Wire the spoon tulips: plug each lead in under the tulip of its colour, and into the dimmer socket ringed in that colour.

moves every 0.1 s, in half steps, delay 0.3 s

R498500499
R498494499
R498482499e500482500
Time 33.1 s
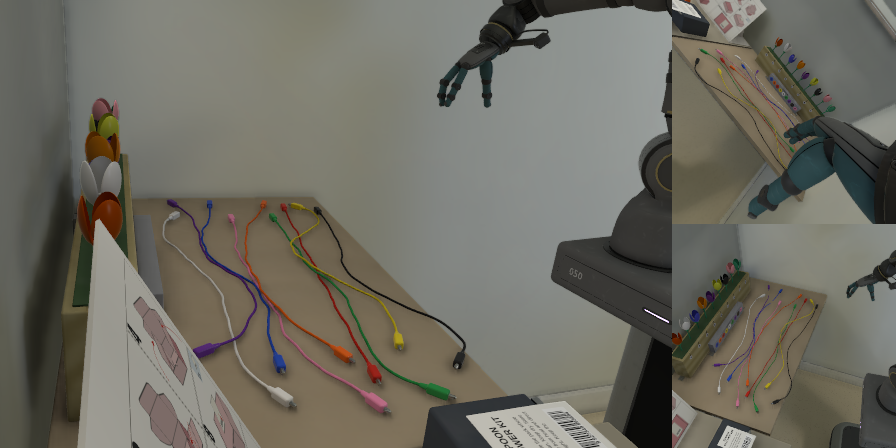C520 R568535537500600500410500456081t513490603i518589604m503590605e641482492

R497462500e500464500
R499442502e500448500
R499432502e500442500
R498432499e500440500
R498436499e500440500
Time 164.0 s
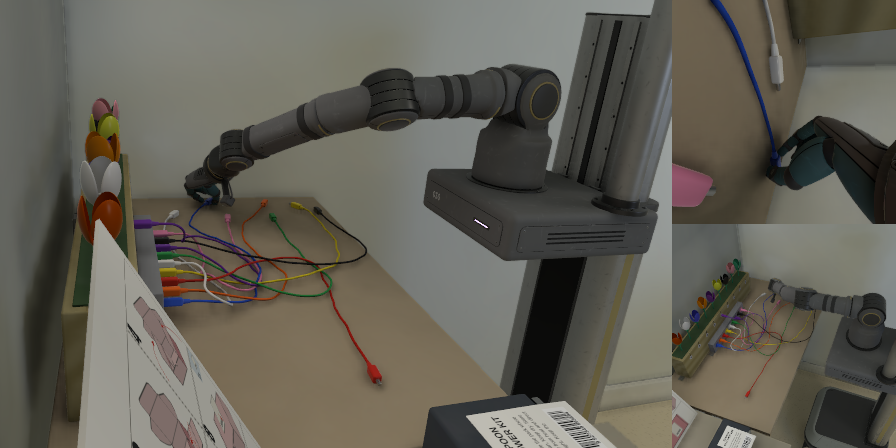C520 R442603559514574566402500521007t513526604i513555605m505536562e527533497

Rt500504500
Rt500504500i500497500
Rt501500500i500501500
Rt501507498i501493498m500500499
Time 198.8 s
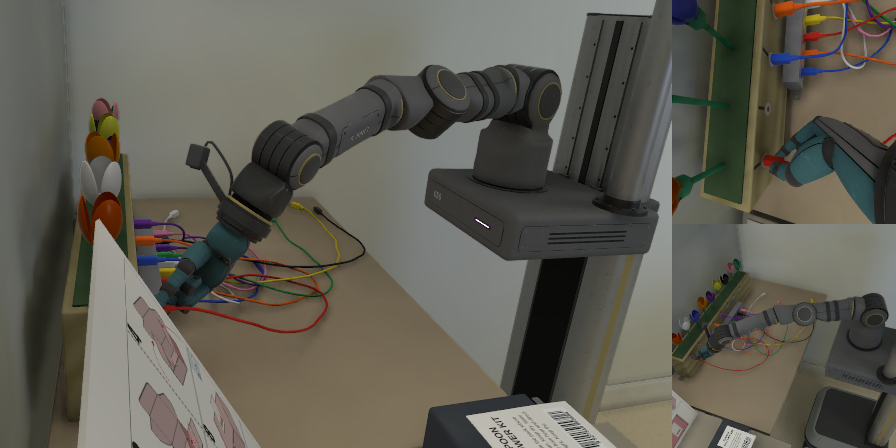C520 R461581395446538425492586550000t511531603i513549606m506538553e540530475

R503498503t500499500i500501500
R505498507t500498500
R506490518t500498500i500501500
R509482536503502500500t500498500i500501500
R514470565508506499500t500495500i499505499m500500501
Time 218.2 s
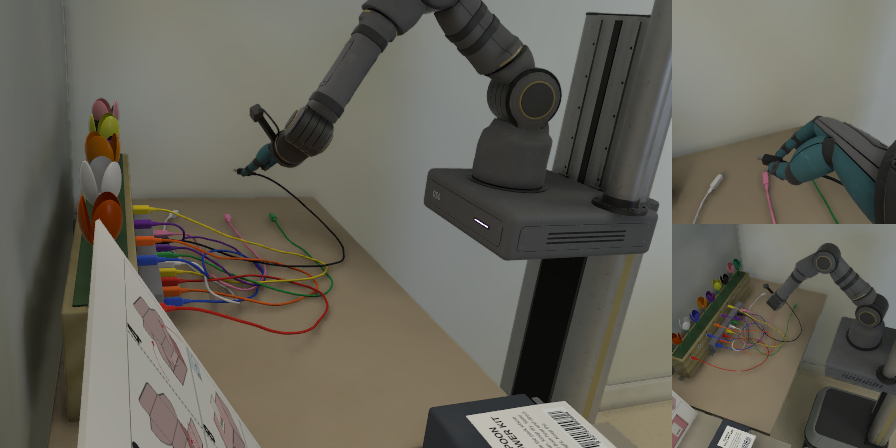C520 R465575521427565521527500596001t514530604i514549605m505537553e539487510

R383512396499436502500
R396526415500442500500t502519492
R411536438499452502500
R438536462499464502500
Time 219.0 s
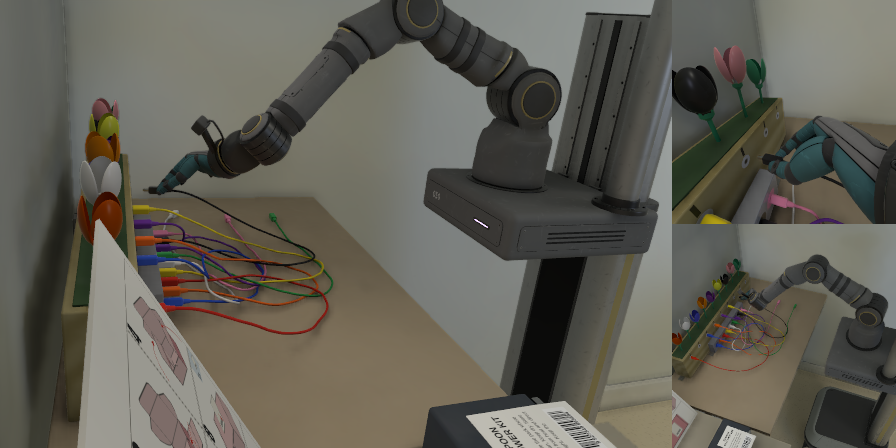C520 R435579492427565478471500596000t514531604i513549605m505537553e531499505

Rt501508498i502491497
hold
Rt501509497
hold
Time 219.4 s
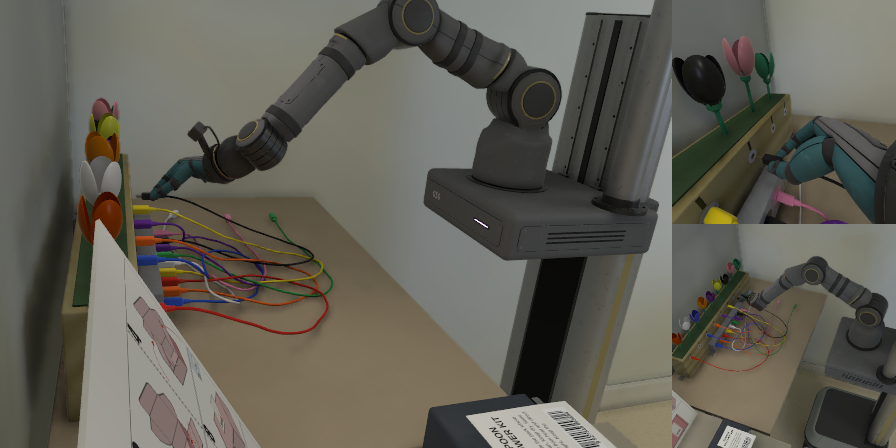C520 R433581492428564475467500595001t514530604i513549605m505538553e530501505

R497498500t501510496i501490496
R491498498501500498500
R488498495
R485498496
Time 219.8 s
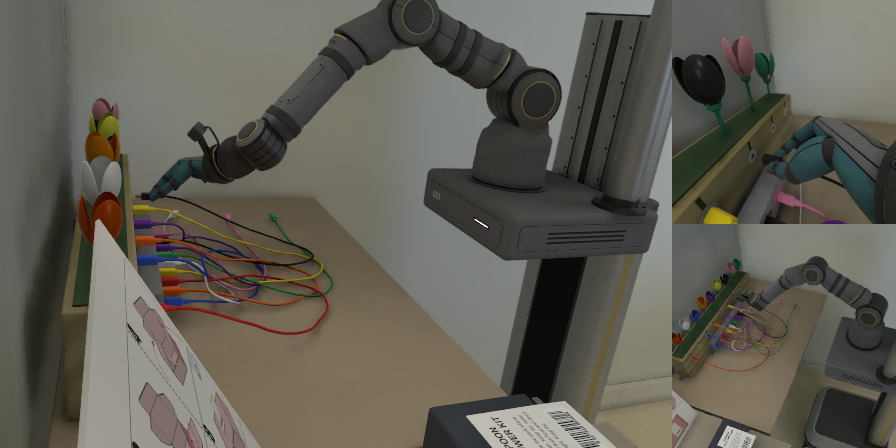C520 R433581492428564475467500595001t514530605i514550605m505538552e530502505

R484498494
R484498494
hold
R493500496t502511497i502489497
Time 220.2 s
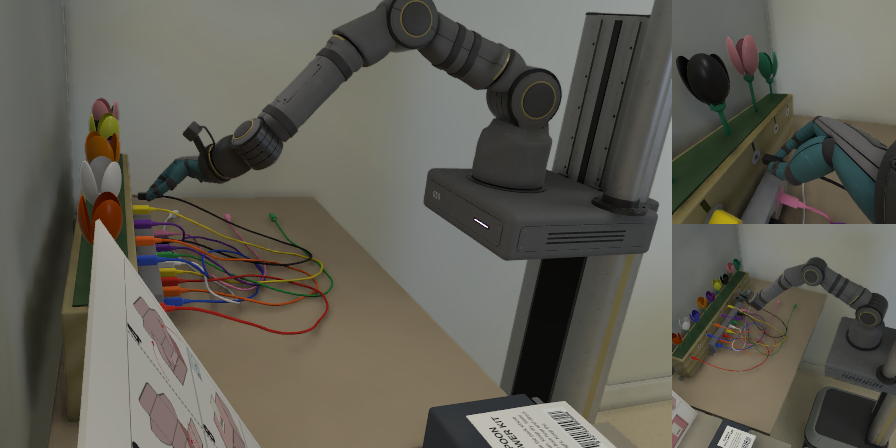C520 R431581491428565475467500595001t514530604i513549605m505538552e530503505

Rt502514495i502487495
Rt503516494i503484494
Rt503518493i504482492
Rt503520492i504480491
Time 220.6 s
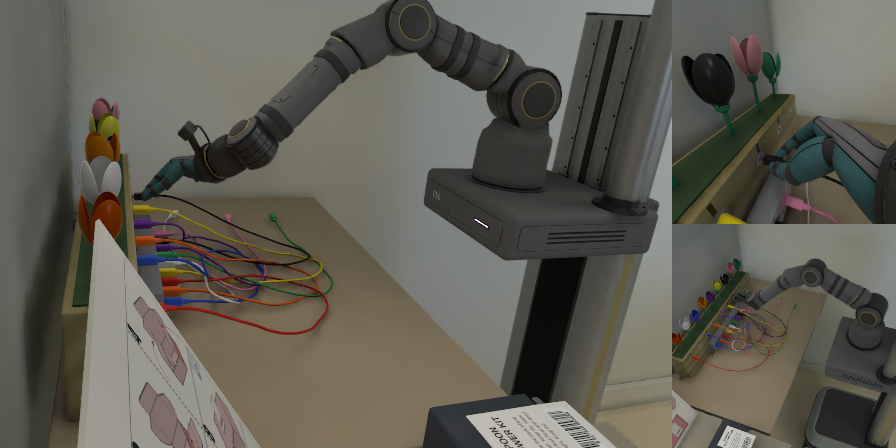C520 R430581491428565475467500595001t514530604i513549605m505538552e529504505

Rt503522490i504478489
hold
R497498497t503521491i504480491
R494500495t503520492i504481491
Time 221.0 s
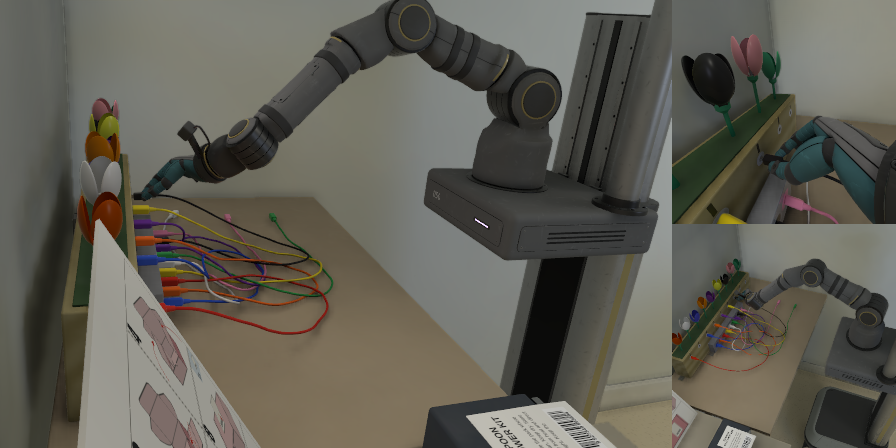C520 R430581490428565475467500595000t514531604i513549605m505538552e529504505

R491500492
R488502493t503518492i504482492
R486502491t503518493
R486500491
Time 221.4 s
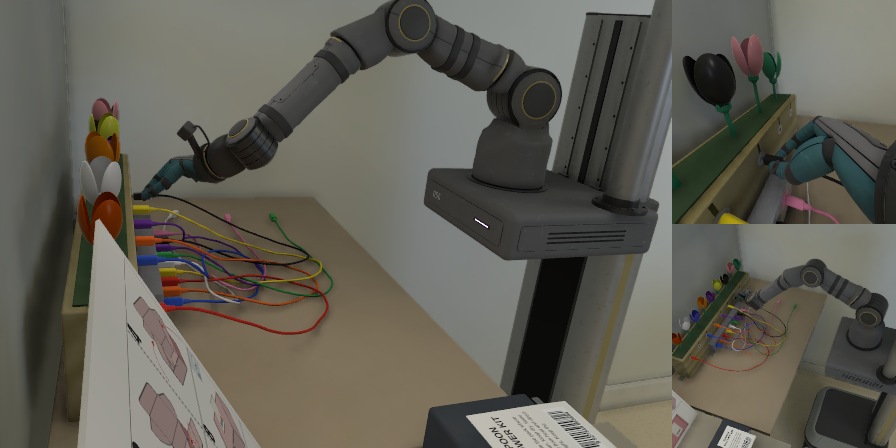C520 R429581490428565475467500595000t514531604i513549605m505538552e529504505

R488500493i504483493
hold
hold
Rt502518492i495485493
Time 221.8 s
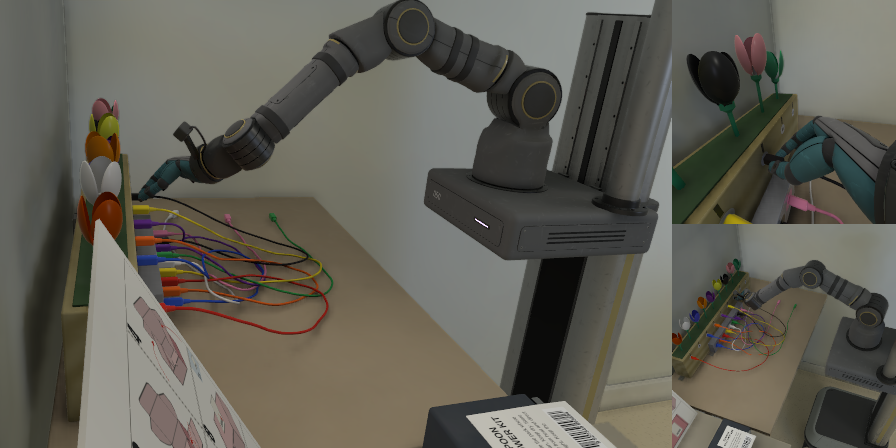C520 R428581490428565476468500595000t513531604i513549605m505538552e529506504

Ri493488495
hold
Rt506518494i499485494
hold
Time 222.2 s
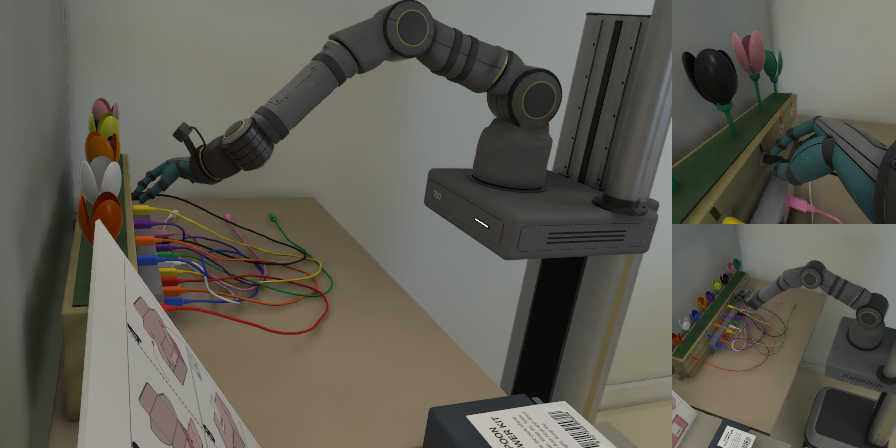C520 R428581490428565476468500595000t510530604i520547604m505538552e528506504

R492504494
R489506494t505517494
R489508494
hold
hold
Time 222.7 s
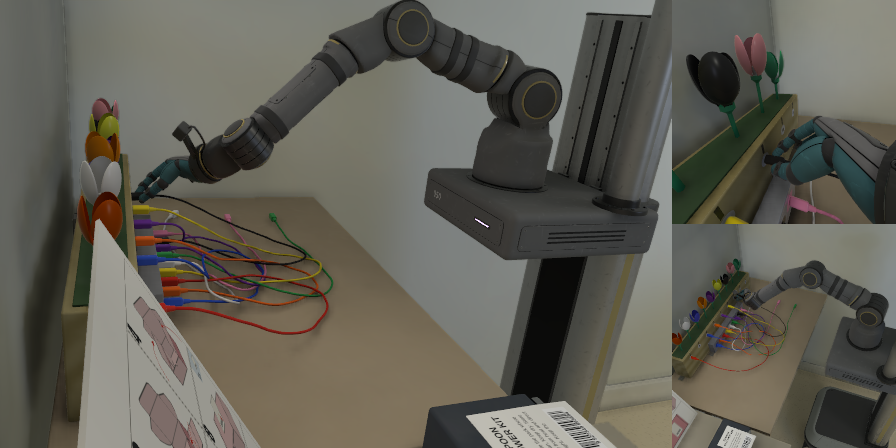C520 R428581490428565476468500595000t510531604i518548605m505538552e528506504

hold
R494506495t502509497i498491497
R498506496t499500500i500500501
R501506498t500499500i500501500
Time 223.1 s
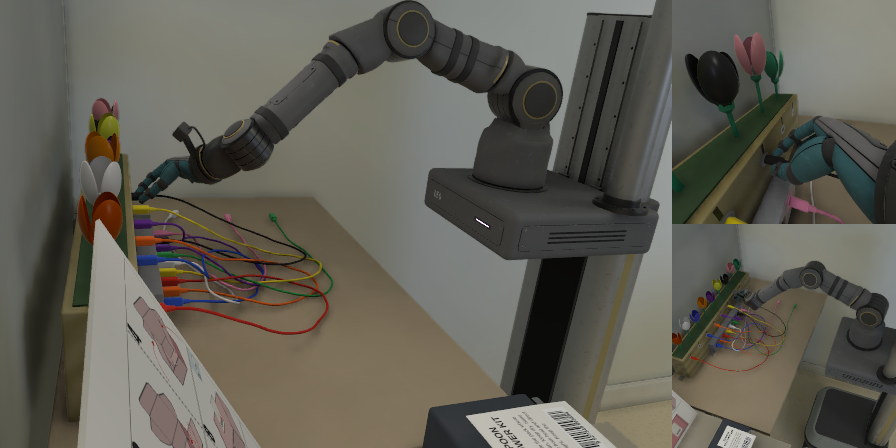C520 R428581490428565476468500595000t509531604i519547605m505538552e528507504

R504502498t500499500i501502500
R510490500501496498500t500499500i501502500
R515474504505494497500t500497500i501503500
R519458508516488490500t502495499i499506500m500499504
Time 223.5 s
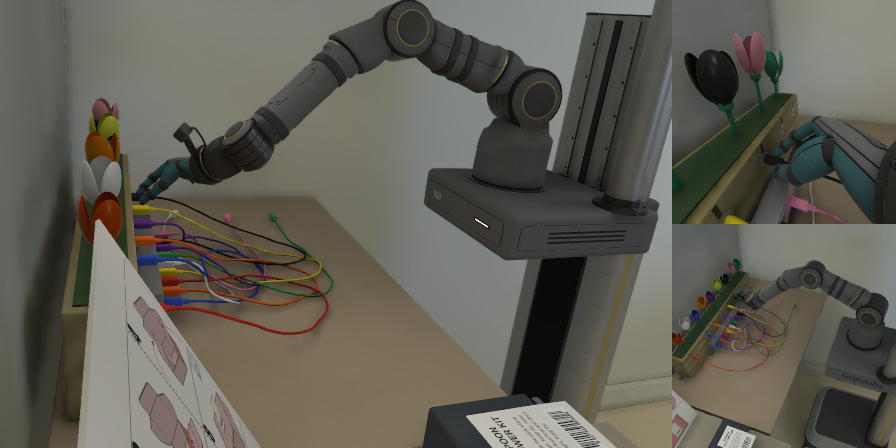C520 R428581490428565476468500595003t509528605i518549605m505538552e528506504

R523448513527480486500t502496500i497506500m500499505
R527452524539470480500t503497500i496504500m500498507
R529462537547464477500i496501500m500499506
R532474549553460473500i497499500m500500505
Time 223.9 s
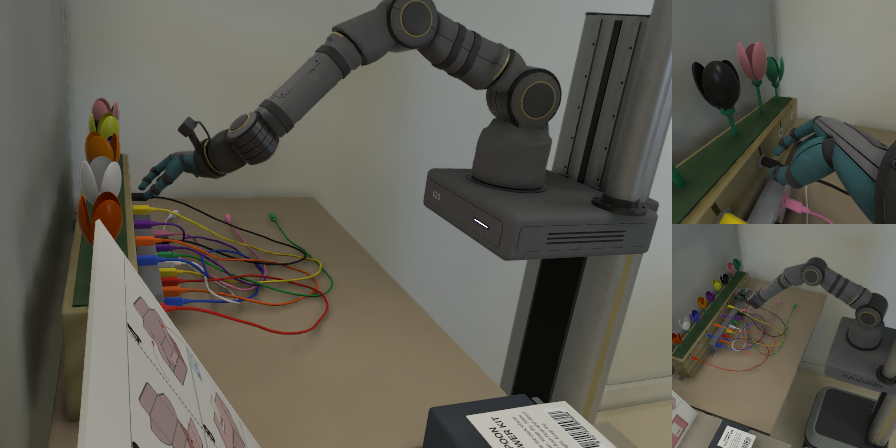C520 R430578490430568476464497593007t510525604i518553605m505538554e530503505

R534484556554458472500i498499500
R535492562555458470500
R536500563555458470500i499500500m500500501
R535508562557458472500
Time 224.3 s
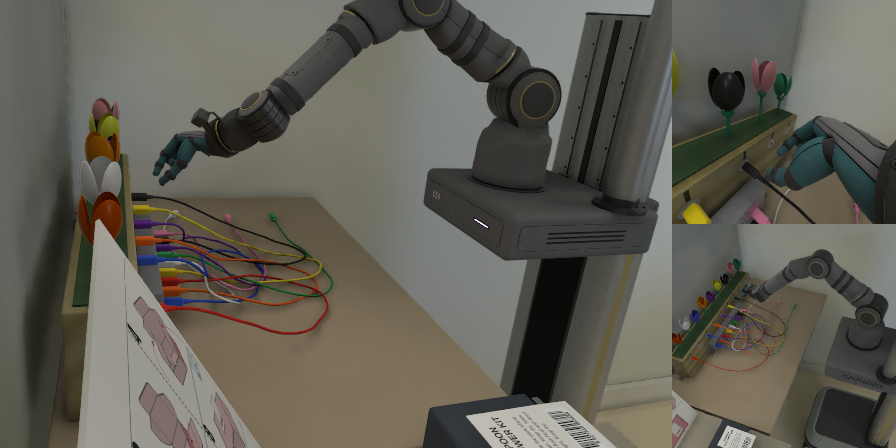C520 R435573496443580482447481583010t512523605i514555605m505536561e534494508

R536516560556458473500
R534524559556458473500e509486518
R536528558554458472500
R533530558555458470500
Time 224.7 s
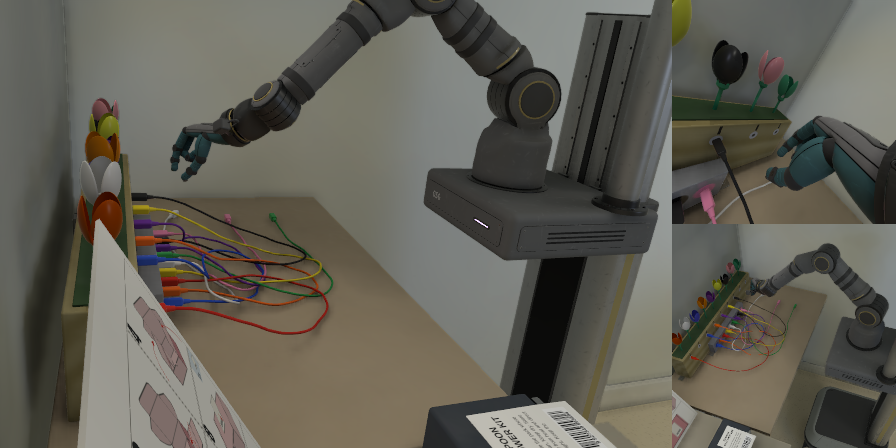C520 R441573505458591496427469561010t512523605i513555605m505536562e537488511

R534530556555458470500
R532534555555458470500
R532540552554458472500
R530546548556458473500
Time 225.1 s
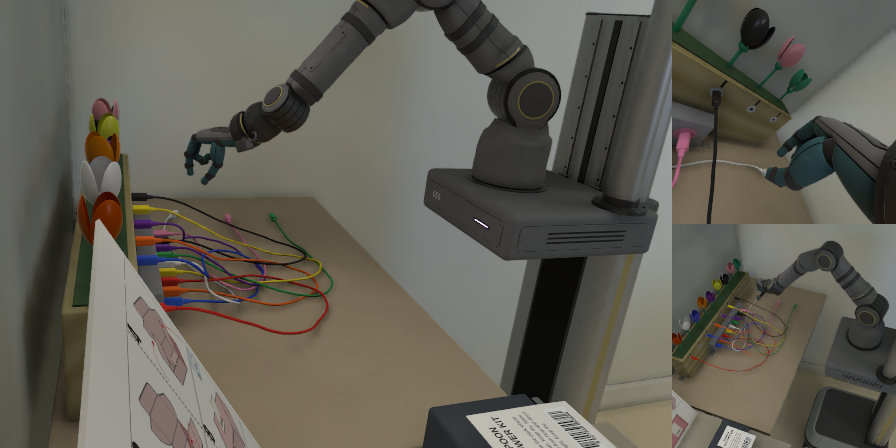C520 R446577514471594515412467534010t512523605i513555605m505536562e539486513

R530552545556458473500
R529556544556458473500
R527556540554460472500
R524552537550464474500
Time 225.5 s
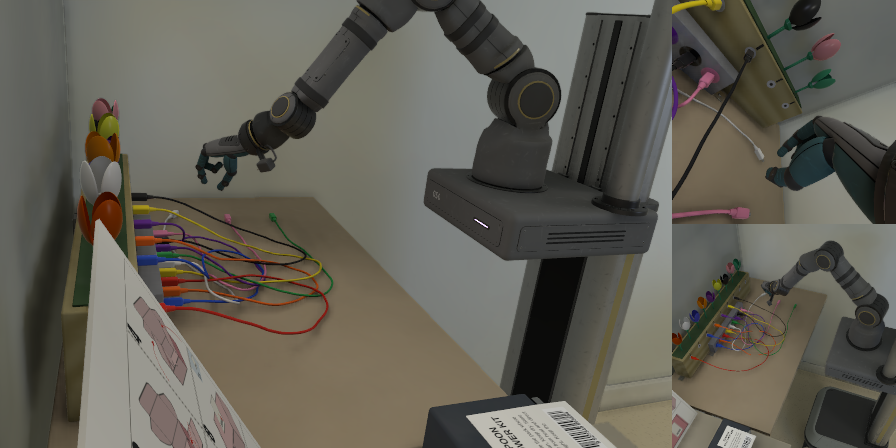C520 R451583523479591536403475506010t512523605i513555605m505536562e538486513

R520544532542468477500
R517534524531476484500
R512522517522482489500
R507514511
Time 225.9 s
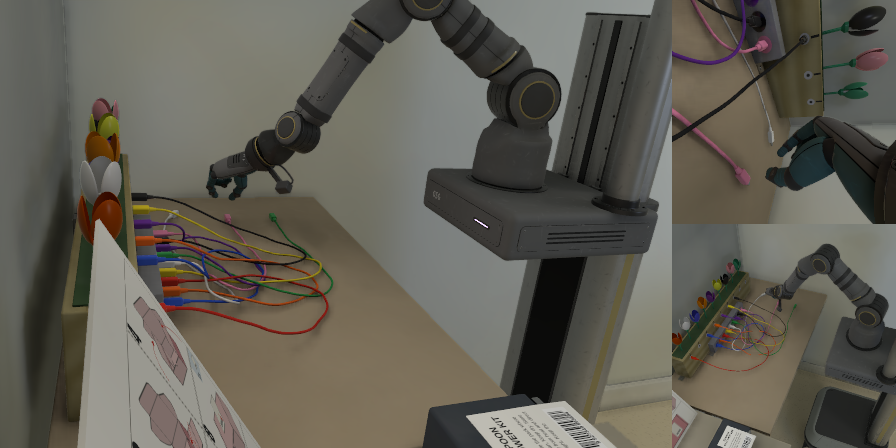C520 R456591529481581556402491481010t512523605i513555605m505536562e536490512

hold
hold
R502500501501500498500
R500500500
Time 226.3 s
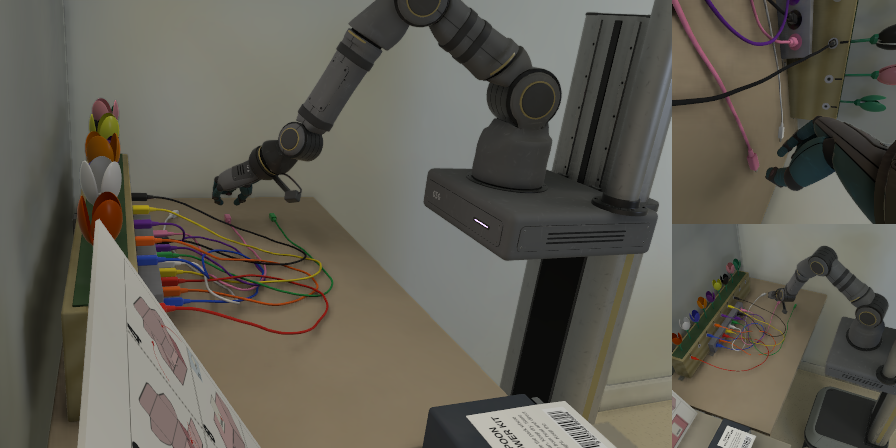C520 R457594532480575563404500471010t512523605i513555605m505536562e534492511

hold
hold
R497510503
R496522507
